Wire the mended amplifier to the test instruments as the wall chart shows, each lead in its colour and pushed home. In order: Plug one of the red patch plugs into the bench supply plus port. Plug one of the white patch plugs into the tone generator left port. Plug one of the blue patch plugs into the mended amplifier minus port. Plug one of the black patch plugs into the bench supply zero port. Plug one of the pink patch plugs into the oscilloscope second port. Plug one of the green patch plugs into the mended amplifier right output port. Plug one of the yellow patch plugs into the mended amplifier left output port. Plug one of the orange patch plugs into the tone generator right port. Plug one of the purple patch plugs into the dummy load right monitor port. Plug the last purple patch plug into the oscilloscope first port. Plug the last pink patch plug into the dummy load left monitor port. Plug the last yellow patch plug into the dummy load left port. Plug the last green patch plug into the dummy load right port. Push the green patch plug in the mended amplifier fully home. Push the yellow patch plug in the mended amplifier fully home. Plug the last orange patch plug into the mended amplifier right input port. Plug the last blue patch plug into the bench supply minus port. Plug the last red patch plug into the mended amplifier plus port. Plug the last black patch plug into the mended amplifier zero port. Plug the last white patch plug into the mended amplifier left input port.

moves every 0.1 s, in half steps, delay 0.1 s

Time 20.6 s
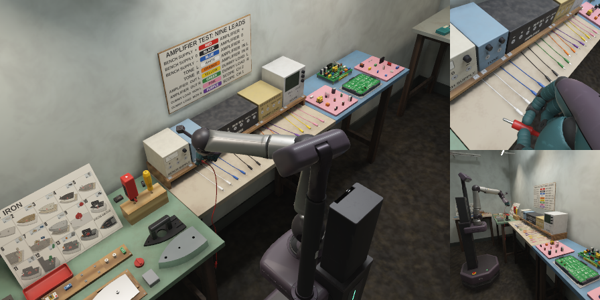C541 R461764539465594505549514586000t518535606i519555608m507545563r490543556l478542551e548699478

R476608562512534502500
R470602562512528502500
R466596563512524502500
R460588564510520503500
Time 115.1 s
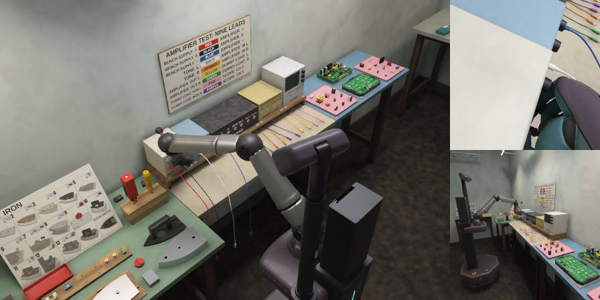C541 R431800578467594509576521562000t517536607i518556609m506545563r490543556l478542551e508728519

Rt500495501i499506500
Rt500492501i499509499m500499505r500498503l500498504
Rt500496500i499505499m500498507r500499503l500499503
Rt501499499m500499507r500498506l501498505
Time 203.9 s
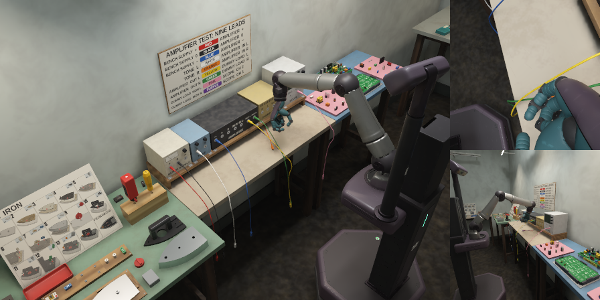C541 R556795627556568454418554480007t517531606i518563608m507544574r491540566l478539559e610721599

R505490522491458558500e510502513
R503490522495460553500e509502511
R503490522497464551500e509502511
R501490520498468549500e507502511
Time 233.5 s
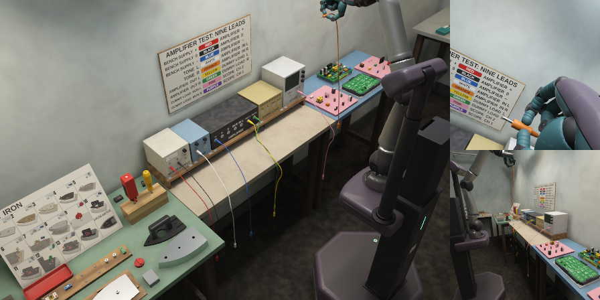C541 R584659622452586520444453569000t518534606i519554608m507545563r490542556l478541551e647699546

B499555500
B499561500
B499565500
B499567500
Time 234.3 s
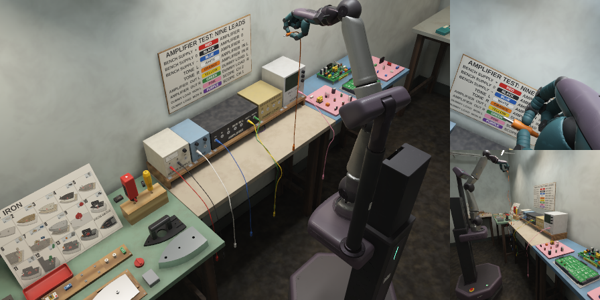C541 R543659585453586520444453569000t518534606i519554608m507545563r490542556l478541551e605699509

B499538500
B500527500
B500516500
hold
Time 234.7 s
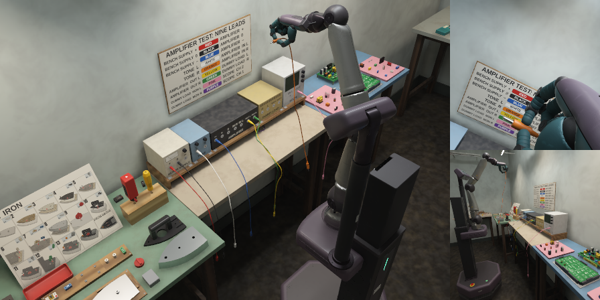C541 R534659577453586520444453569000t518534606i519554608m507545563r490542556l478541551e595699501

hold
hold
hold
hold
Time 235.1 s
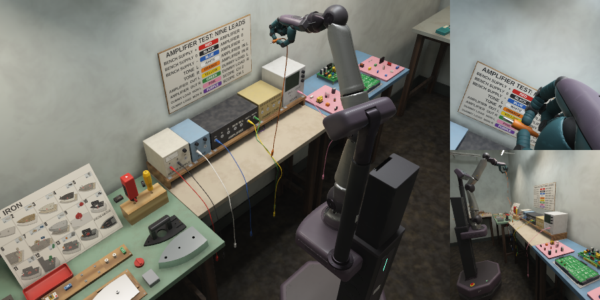C541 R534659577453586520444453569000t518534606i519554608m507545563r490542556l478541551e596699500

hold
hold
hold
R468500470500504500500
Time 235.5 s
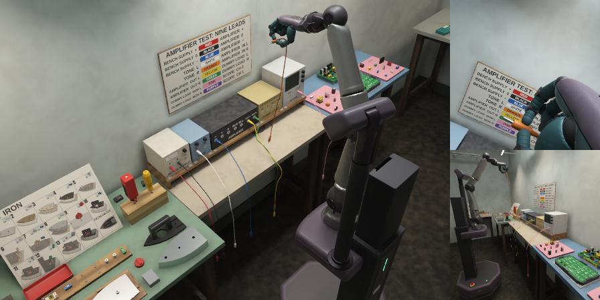C541 R534659577453586520444453569000t518534606i519554608m507545563r490542556l478541551e596699500

R432500440500510500500
R402498414500514500500
R391498405502516500500
R389506408498518500500
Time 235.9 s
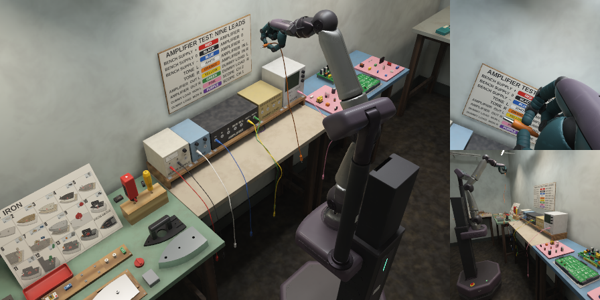C541 R524659568454586522448454572000t518534606i519554608m507545563r490542556l478541551e597699498

R394518411496518499500
R399538418488520498500
R406558428481522494500
R413578439475526493500t502506498r500501499
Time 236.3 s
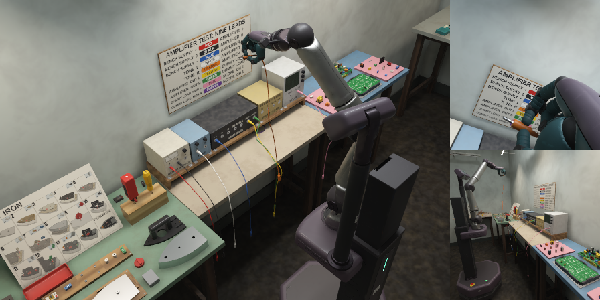C541 R507663555457588523455457578000t518534606i519555608m507545563r490542556l478541551e596699501

R423596450468528490500
R435610462464528491500
R448618472462530491500
R466626484461530491500
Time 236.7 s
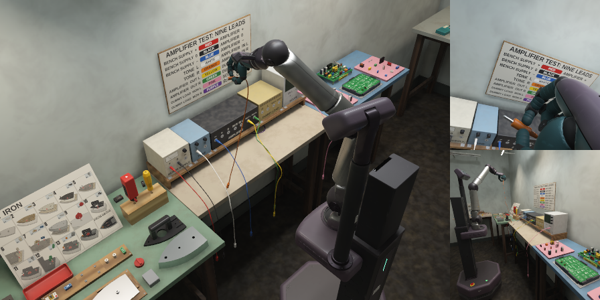C541 R495678546465593514465474590000t519535606i519555608m507545563r490543556l478541551e591698507

R479632497459530493500
R493636505459532495500
R500638512459532495500
R502638518463534497500
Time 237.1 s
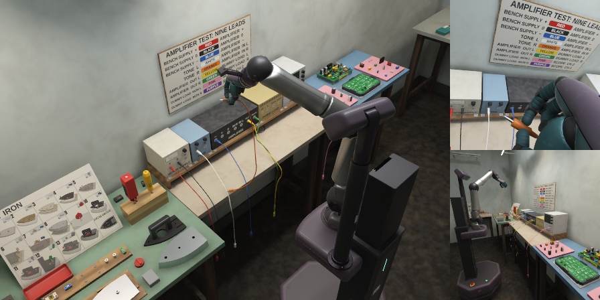C541 R491702545469595497482498598000t519535606i519555608m507545563r490543556l478541551e590699508

R503640522467536498500
R502642528476540499500
R500642532482544500500
R497642537488546502500
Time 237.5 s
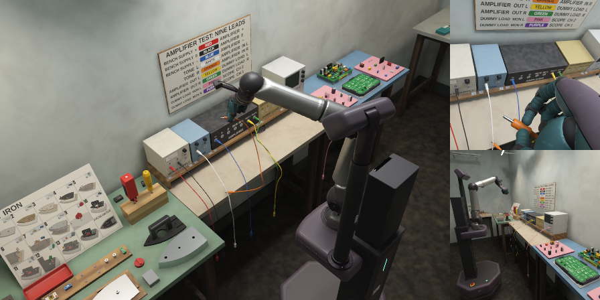C541 R490721548469594489500512599000t519535606i519555608m507545563r490543556l478541551e591698507

R495642541492548501500
R496640543496548501500
R494638545500550500500
R492634547504550499500
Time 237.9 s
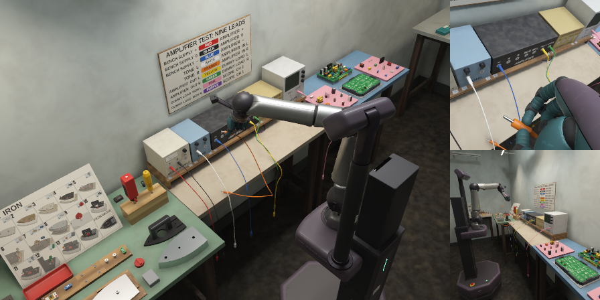C541 R489746555466594494529516594000t519535606i519555608m507545563r490543556l478541551e587699511

R488630550506550501500
R485626554508548501500e432518563
R483622557512546500500
R480616561512542500500
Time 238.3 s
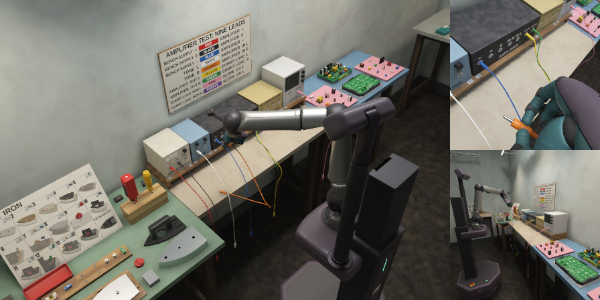C541 R486767564466594507553513584000t519535606i519555608m507545563r490543556l478541551e577701520

R476610562512538502500
R472604562512532502500
R468600565511526505500
R464594567507522507500
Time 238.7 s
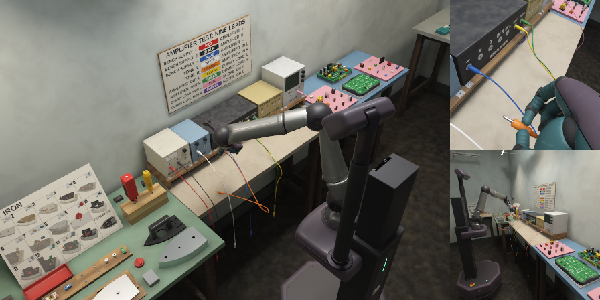C541 R482782573467593518566509574000t519535606i519555608m507545563r490543556l478541551e568705527

R461588572502518512500
R456578578492516517500
R456568580486512520500e460548564
R468546563488508518500
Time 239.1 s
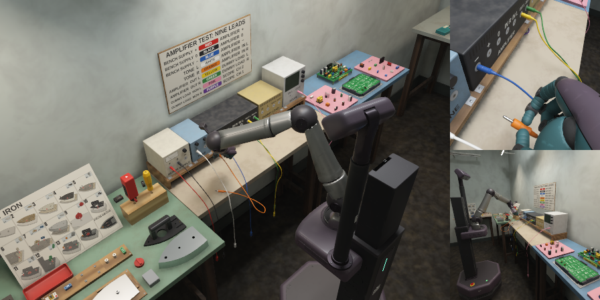C541 R475796584464591521573513567000t519535606i519555608m507545563r490543556l478541551e556712534

R483526537491504511500
hold
hold
hold
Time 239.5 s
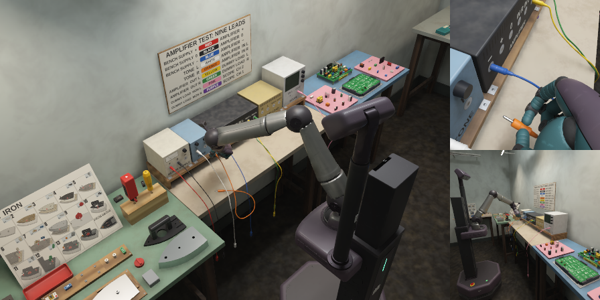C541 R472800590459589518574521565000t519535606i519555608m507545563r490543556l478541551e553717541

hold
hold
hold
R504498499
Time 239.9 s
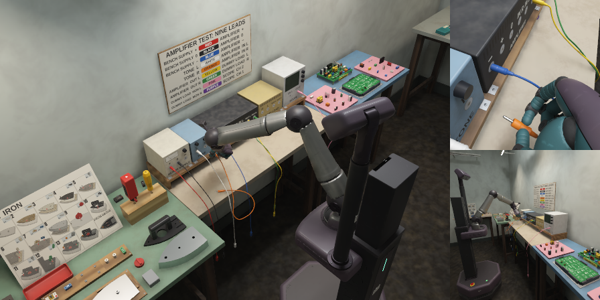C541 R471800591459589518573521565000t519535606i519555608m507545563r490543556l478541551e553717541

R504496499
hold
Rt500505497i501494496
hold
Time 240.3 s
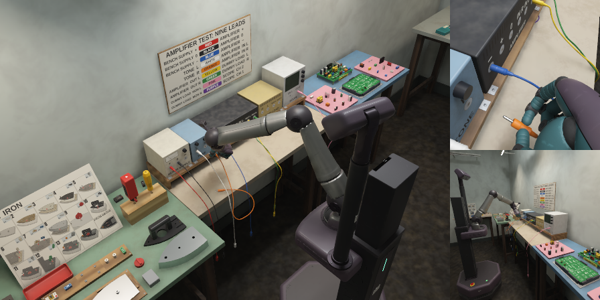C541 R472800591459589518573521565000t519535606i519555608m507545563r490543556l478541551e553717541

hold
R500498502
R490498515493498493500t500507497i501492495
R478500531486494488500t500508497
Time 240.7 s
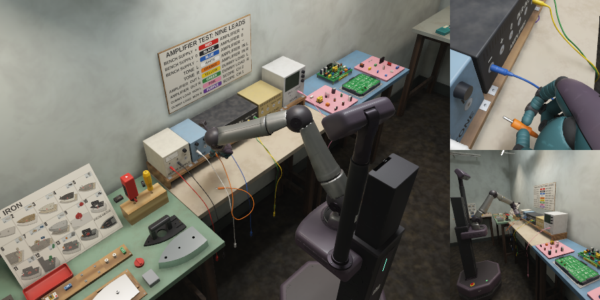C541 R471800591459590517573521565000t518534606i519554608m507545563r490543556l478541551e553717541

R467502545480492482500i501491495
R466502549477490481500t501509496
R475500538482492486500
hold
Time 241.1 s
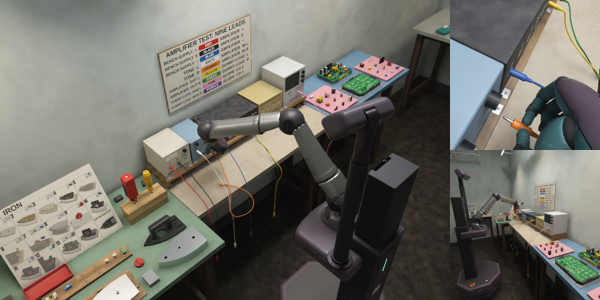C541 R467801597467594507573521565000t518535606i519554608m507545563r490543556l478541551e548723546

hold
hold
hold
hold
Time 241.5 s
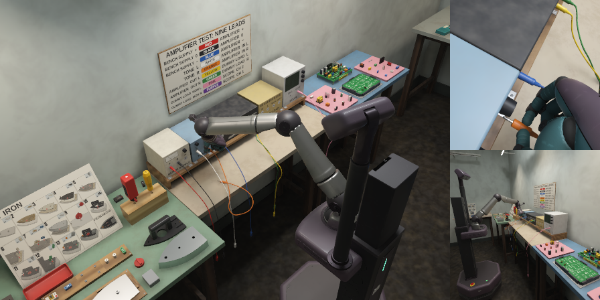C541 R466801598469595503572521566000t518535606i519554608m507545563r490543556l478541551e545727548

hold
R499500504
R493500511
R492498513
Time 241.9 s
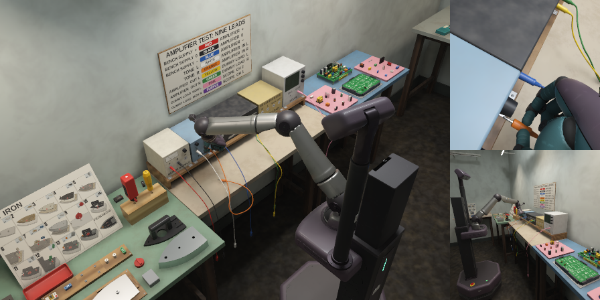C541 R465801599469595503572521566000t518535606i519554608m507545563r490543556l478541551e545727549

R492496513
R495494509
hold
hold
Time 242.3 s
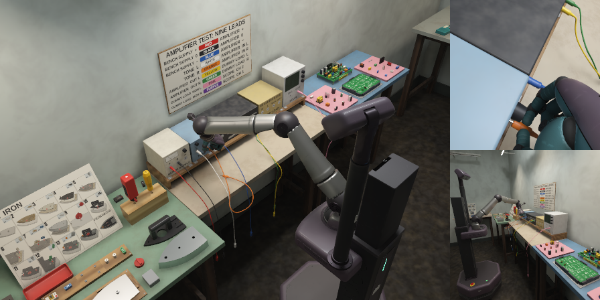C541 R464800600469595503572521566000t518535606i519554608m507545563r490543556l478541551e543729549

hold
hold
R499496504
R493494509t501514493i503486490m500500501r500500501
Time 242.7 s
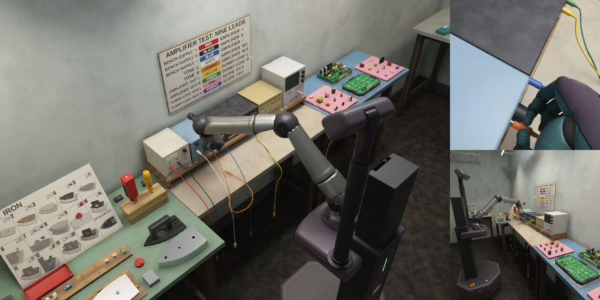C541 R464800600469595503572521566000t518535606i519554608m507545563r490543556l478541551e543729549

R489494511t502520488i504481485
R487494512i505480485
R485496510i505480484m500500499r500500499
R485494512
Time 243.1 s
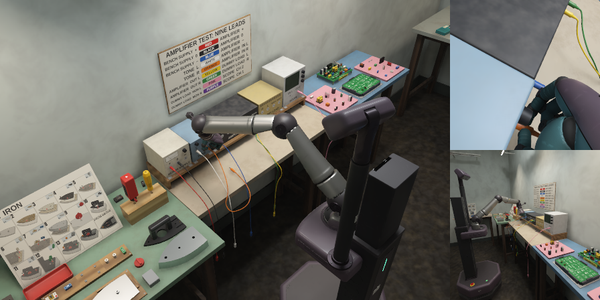C541 R462800602469595503572521566000t516536606i519555609m507545563r490543556l478542551e542731549

R488496514t504519489
R490494513
R489494509t505520488i505480485
R489494506
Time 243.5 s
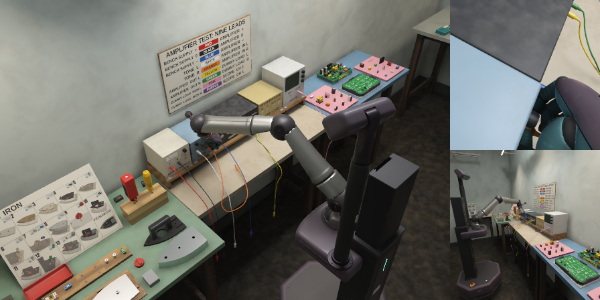C541 R461800603469595503572521566000t515536606i519555609m507545563r490543556l478541551e540732550

hold
R489496506
R491498507
R493498509
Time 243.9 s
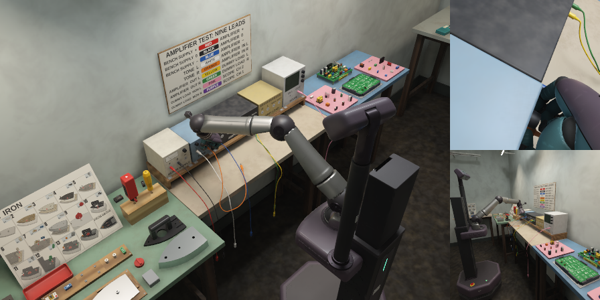C541 R461800603469595504573521565000t514537606i518556609m507545563r490543556l478541551e540733550

hold
hold
hold
R493496509
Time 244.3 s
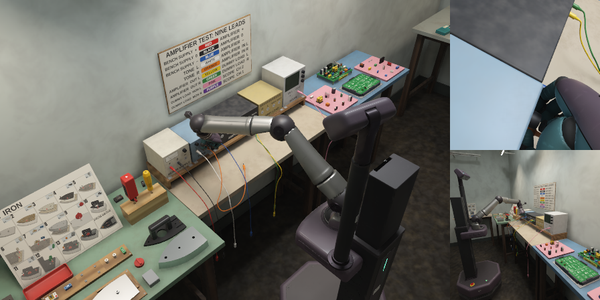C541 R461800603469595504573521566000t514537606i518556609m507545563r490543556l478541551e540733550

R493494509
R491494507
R487494508
hold
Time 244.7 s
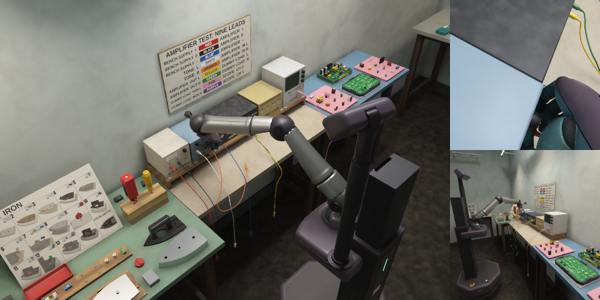C541 R461800603469595504573521565000t513537606i518556609m507545563r490543556l478541551e540733550

R487496508
R491496509
R493498509
hold
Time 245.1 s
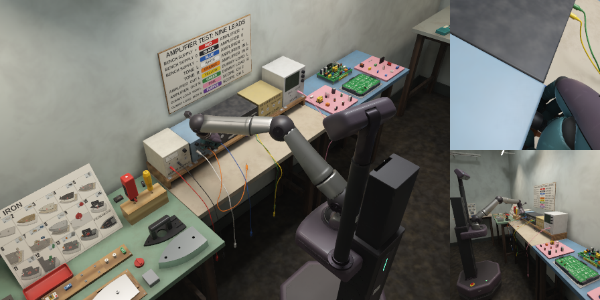C541 R460800603469595504573521565000t513537606i518556609m507545563r490543556l478541551e539734550

hold
hold
hold
R499496506
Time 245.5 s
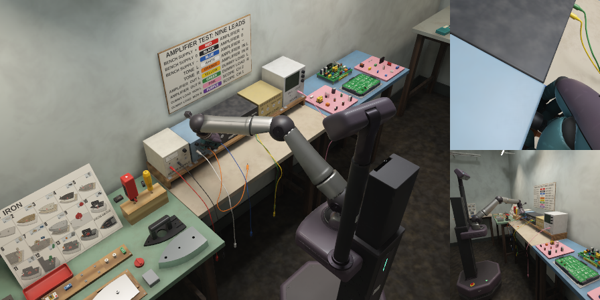C541 R460800603469595504573521565000t513537606i518556609m507545563r490543556l478541551e539733550

R502496504
R504496503
Rt505515491i503484489
Rt501505497i501494497
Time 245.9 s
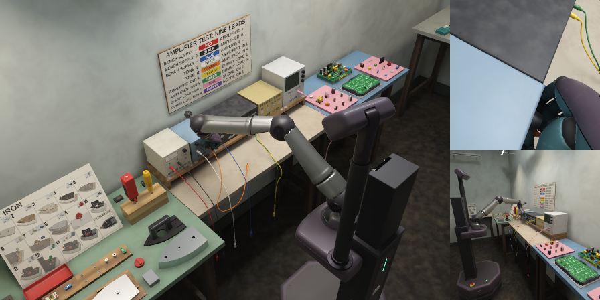C541 R461800603469595504572521566000t513537606i518555609m507545563r490543556l478541551e540733550

Rt500499500i500501500
Rt499497500i499503500
Rt500495500i499506500
Rt502492500i499509499m500499505r500500503l500499501
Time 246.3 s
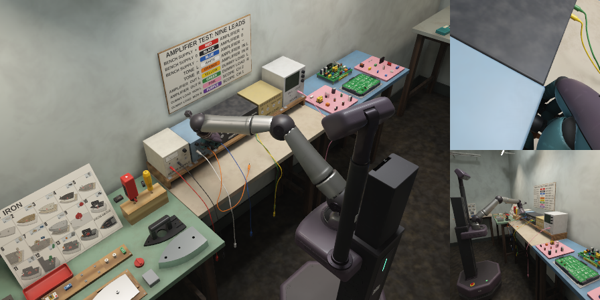C541 R461800604469595504572521566002t513534606i518557609m507545563r490543556l478541551e540732550

Rt504494501i500506499m500498507r500499504l501498505
Rt504500500i500502499m500499508r500498507l500499504
R504498498m500500506r500499504
R512492486m500501504r500501503l500500502e512490500
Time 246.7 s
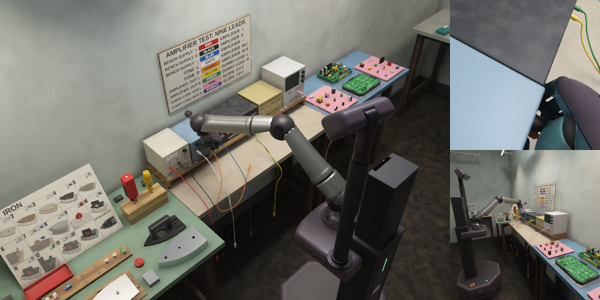C541 R461800604469595504572521566009t517529606i518564608m507543571r490541562l478540555e540732550

R525484475502500500500r500500502e524474495
R535474461504500498500m500500501r500500502
R542468452508502497500l501500502
R549460443513504494500m500500501r500500502
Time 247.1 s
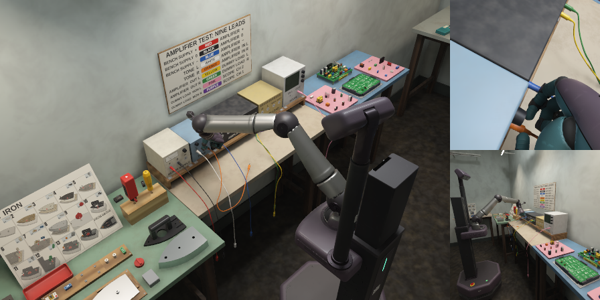C541 R464797600469595505572520566008t517530606i518564608m507543574r490541564l478540557e543729549

R551456441519504493500r500499501
R540464454r500499501l500500501
R525478475510502497500l500499501
R513490490
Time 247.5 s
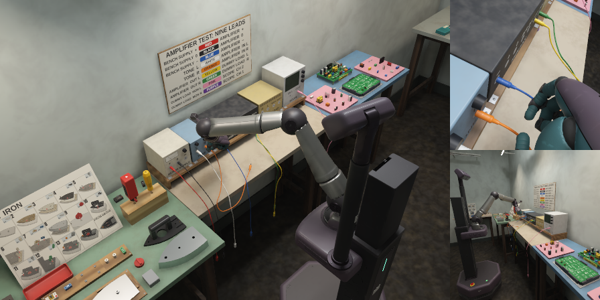C541 R471792592472595513574512566008t517530606i518564608m507543574r490540566l479540559e549720542

hold
hold
hold
hold
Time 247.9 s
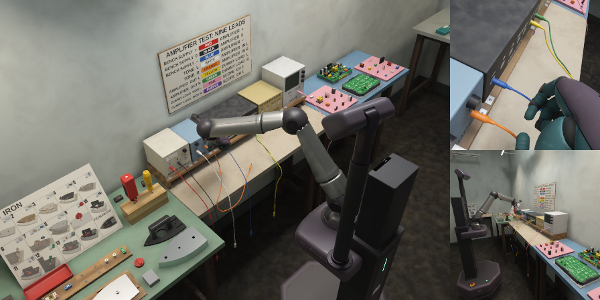C541 R472791592473595514574511566008t517530606i518564608m507543574r490540566l479539560e550719541

hold
hold
hold
hold
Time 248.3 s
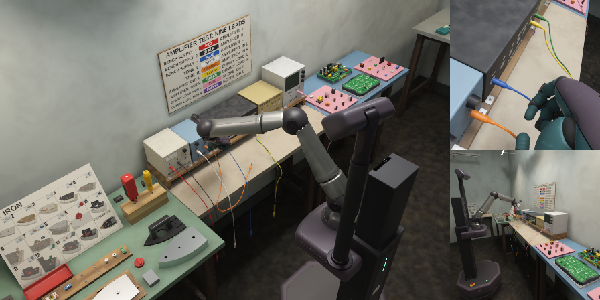C541 R472791592473595514574511566008t517530606i518564608m507543574r490540566l479539560e550719541

hold
B500499500
B500494500
B500486500
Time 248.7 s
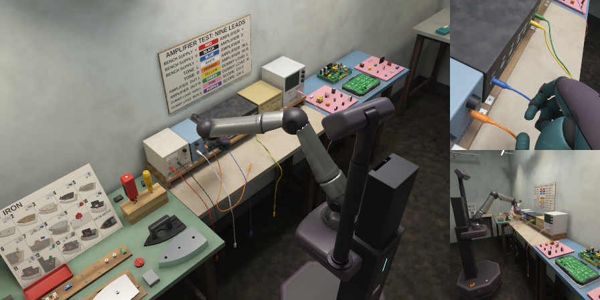C541 R472791592473595514574511566008t517530606i518564608m507543574r490540566l479539560e550719541

B499477500
B498468500
B498459500
B499451500
